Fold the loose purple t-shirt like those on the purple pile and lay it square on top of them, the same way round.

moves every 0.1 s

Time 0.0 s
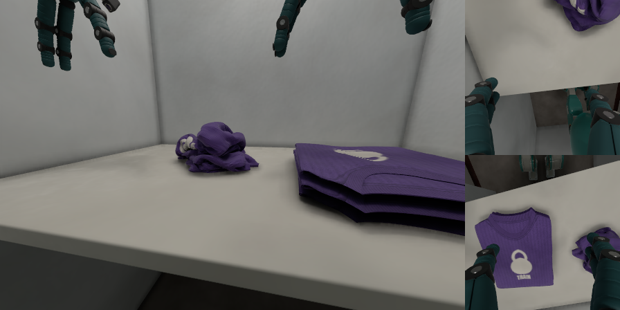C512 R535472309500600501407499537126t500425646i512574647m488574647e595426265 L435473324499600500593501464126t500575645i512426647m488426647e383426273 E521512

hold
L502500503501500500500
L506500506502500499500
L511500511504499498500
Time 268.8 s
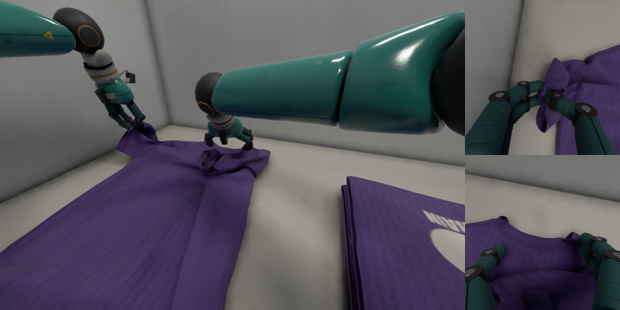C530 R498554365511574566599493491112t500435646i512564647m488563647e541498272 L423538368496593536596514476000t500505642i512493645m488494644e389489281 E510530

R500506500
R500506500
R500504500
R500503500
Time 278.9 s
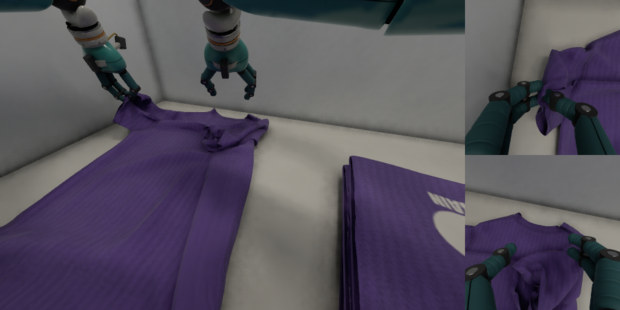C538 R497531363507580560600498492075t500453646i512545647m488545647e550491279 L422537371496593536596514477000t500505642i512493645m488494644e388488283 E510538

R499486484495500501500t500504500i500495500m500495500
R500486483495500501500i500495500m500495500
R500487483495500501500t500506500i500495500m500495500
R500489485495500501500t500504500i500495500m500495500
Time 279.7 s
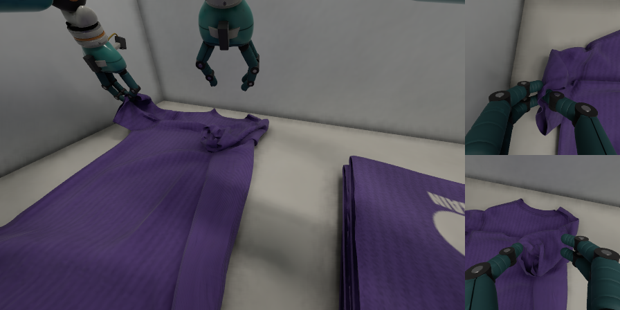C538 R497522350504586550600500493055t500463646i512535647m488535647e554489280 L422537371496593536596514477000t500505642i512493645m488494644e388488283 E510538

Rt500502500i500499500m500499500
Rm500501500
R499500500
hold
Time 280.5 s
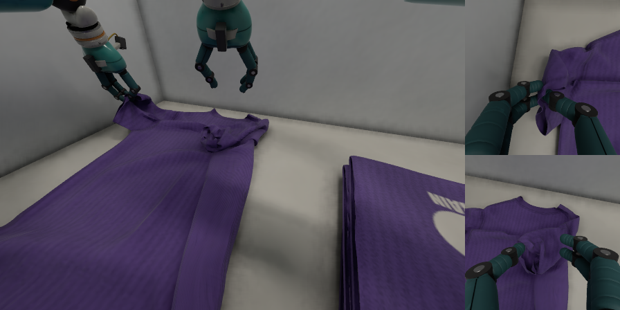C538 R496523350505587549600499491051t500465646i512534647m488533647e553489280 L422537371496593536596514477000t500505642i512493645m488494644e388488283 E510538

R497511497497502499500
R496514496496502498500t500507499i500495499m500495499
R494516495496502498500t500503500i500496500m500497500
R494517495496503498500t500510498i500492499m500492499e489500499
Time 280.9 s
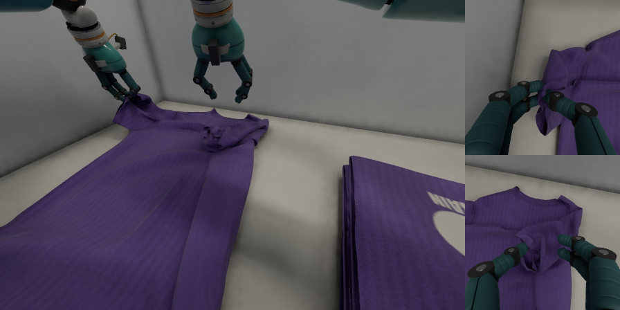C538 R494530348509590544599496488043t500470645i512530646m488530646e549491279 L422537371496593536596514477000t500505642i512493645m488494644e388488283 E510538

R494516496496503498500t500501500i500498500m500498500
R495515496497503498500t500507499i500495499m500495499
R494517495496502498500t500499501i500500501m500501501
R495515496496502498500t500502500i500498500m500498500
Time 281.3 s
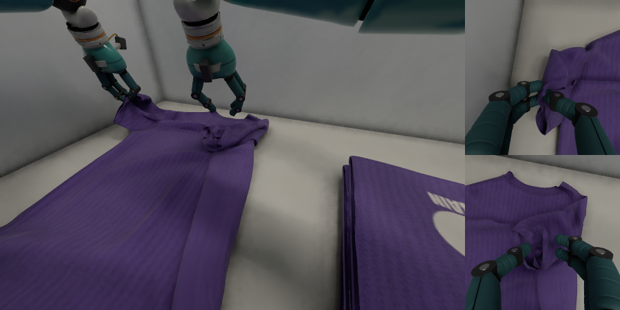C538 R492537346513592538599492485035t500474645i512526646m488527646e544491278 L422537370496593536596514477000t500505642i512493645m488494644e388488283 E510538

R496512497497502499500t500499501i500501501m500501501
R497509497498502499500t500499500m500499500
R498507498
Rt500499500
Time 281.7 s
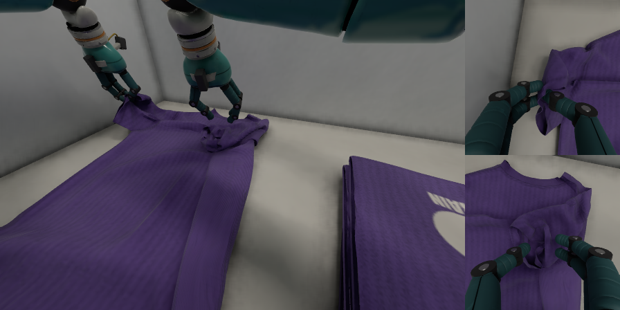C538 R491541345515592535598490483037t500473645i512527647m488526646e540492278 L422537370496593536596514477000t500505642i512493645m488494644e389488283 E510538

hold
R499500500
hold
Ri500498499
R499501499499500500500i500499499
R497502497i500499500
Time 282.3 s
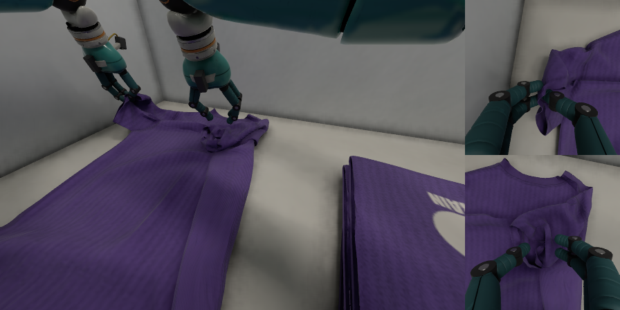C538 R490541344515593535598490483036t500473645i512526646m488526646e540492277 L422537371496593536596514477000t500505642i512493645m488494644e388488283 E510538

R495504495499500500500t500506499i500496499m500496499
R494506494498500500500t500503500i500498500m500497500
R494507494498500499500t500506499i500495499m500495499
R493508494498500499500t500514495i500489497m500489497
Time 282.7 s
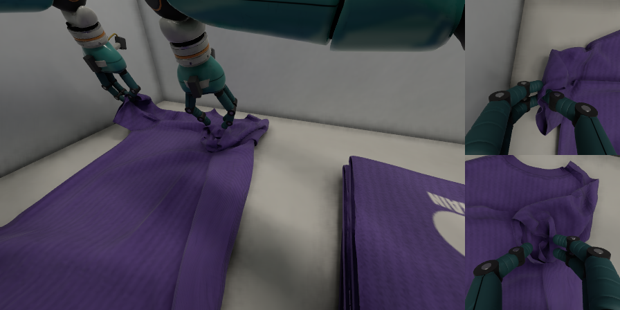C538 R488544342516593532598489483027t500478644i512522646m488522646e537493277 L422537371496593536596514477000t500505642i512493645m488494644e388488283 E510538

R494509495497500500500t500500501i500500501m500500501
R495509496497500500500t500507498i500495499m500494499
R497509497498500500500t500496503i500502502m500501502
R498510498499500500500t500505499i500496499m500496499
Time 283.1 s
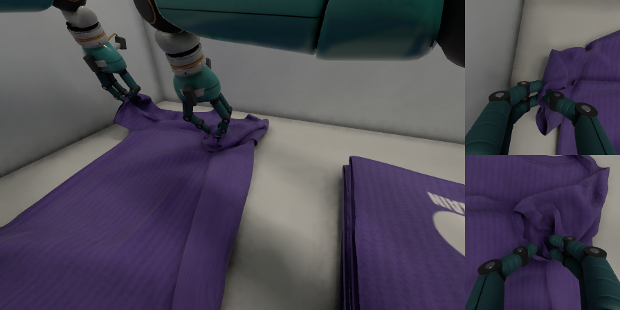C538 R486548340516594529598489483018t500483644i512518646m488518646e534494276 L422537371496593536596514477000t500505642i512493645m488494644e388488283 E510538

R500511500t500496502i500501501m500502501
R500511500
R500510500
R499509500
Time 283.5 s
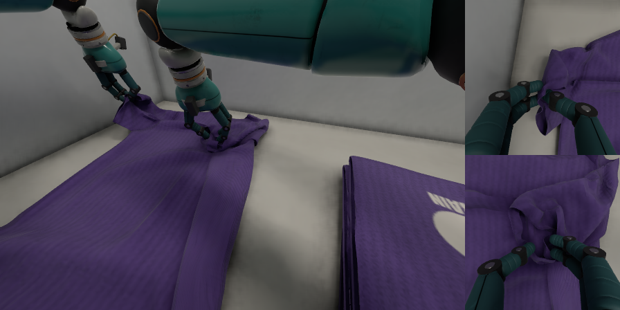C538 R486552340516594529598488483021t500480645i512519646m488519646e533495275 L422537371496593536596514477000t500505642i512493645m488494644e388488283 E510538

R500507500
R500505500
R500503500
hold
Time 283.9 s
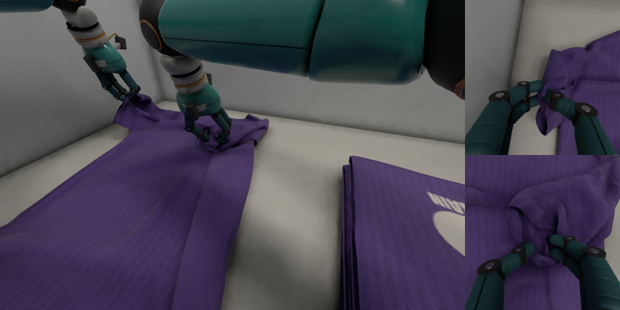C538 R486554340516594529598488483022t500480645i512519646m488519646e533496274 L422537371496593536596514477000t500505642i512493645m488494644e388488283 E510538

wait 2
Rt500505498i500497499m500497499
Rt500517493i500488496m500487496
Rt500527487i500479492m500479492
Rt500525487i500479491m500479491
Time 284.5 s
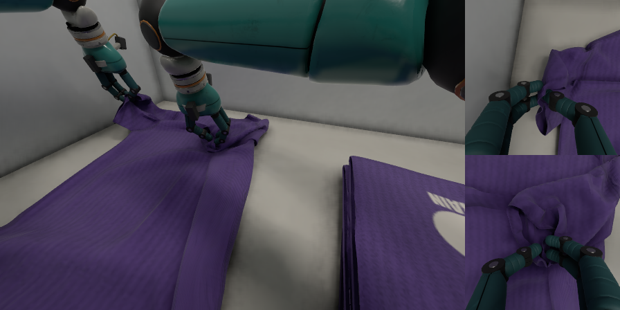C538 R486554340516594529598488483000t500495639i512509643m488509643e533496274 L422537371496593536596514477000t500505642i512493645m488494644e388488283 E510538

Rt500517491i500484493m500484493
Rt500485508i500509505m500509505
Rt500487508i500508505m500508505
Rt500498503i500500501m500500501
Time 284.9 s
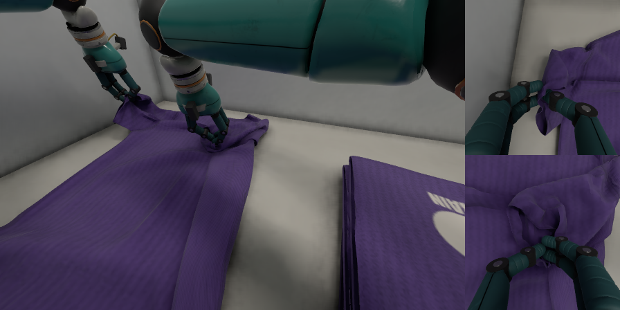C538 R486554340516594529598489483000t500492642i512509645m488509645e533496274 L422537371496593536596514477000t500505642i512493645m488494644e388488283 E510538

Rt500498501i500500501m500500501
Rt500510496i500492497m500492497
Rt500515492i500487494m500487494
Rt500512495i500490496m500490496
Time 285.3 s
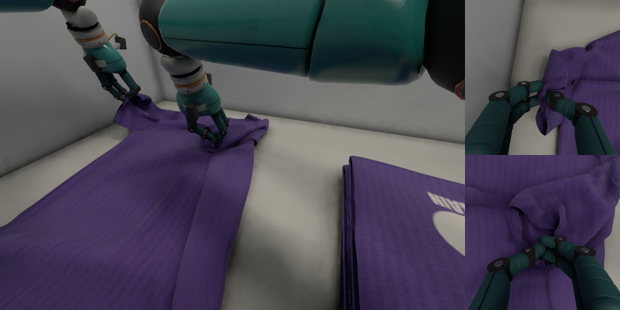C538 R486554340516594529598488483000t500497641i512505644m488505644e533496274 L422537371496593536596514477000t500505642i512493645m488494644e388488283 E510538

Rt500516491i500486494m500486494
Rt500519488i500483492m500483492
Rt500496504i500501503m500501503
Ri500501503m500501503
Rt500497504i500500502m500500502
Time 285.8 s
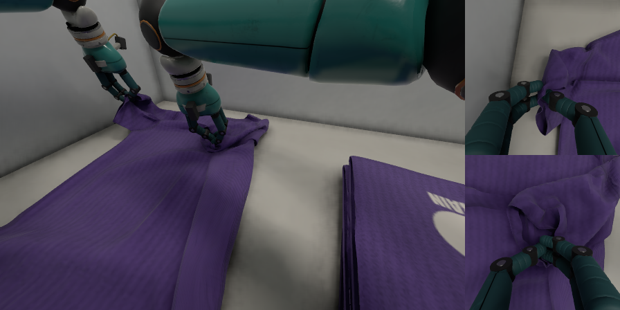C538 R486554340516594529598488483000t500496644i512504646m488504646e533496274 L422537371496593536596514477000t500505642i512493645m488494644e388488283 E510538

Rt500501502i500496501m500496501
Rt500503501
Rt500505498i500495498m500495498
Rt500518490i500484492m500484492
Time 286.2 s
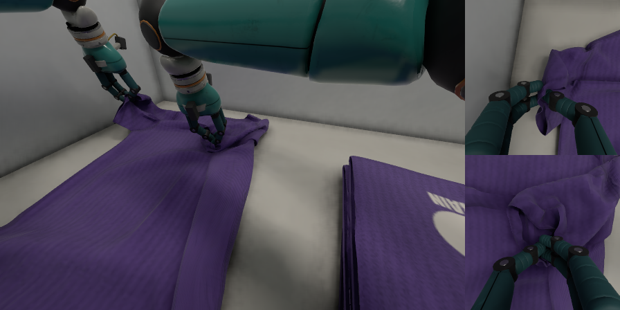C538 R486554340516594529598488483000t500497645i512503647m488503647e533496274 L422537371496593536596514477000t500505642i512493645m488494644e388488283 E510538

Rt500528481i500475485m500475485
Rt500530479i500474484m500474484
Rt500528480
Rt500524482i500479487m500479487
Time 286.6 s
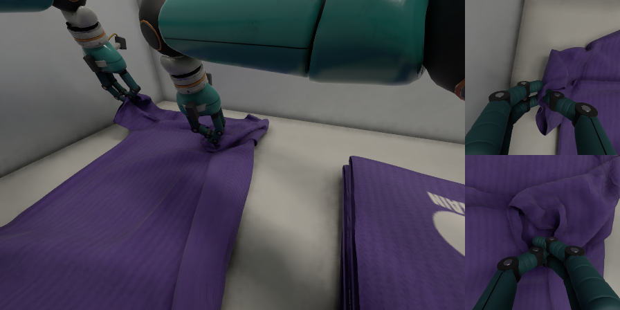C538 R486554340516594529598488483000t500507640i512493642m488493642e533496274 L422537371496593536596514477000t500505642i512493645m488494644e388488283 E510538

Rt500520485i500484490m500484490
Rt500518487
Ri500485491m500485491
Ri500484490m500484490
Rt500516488
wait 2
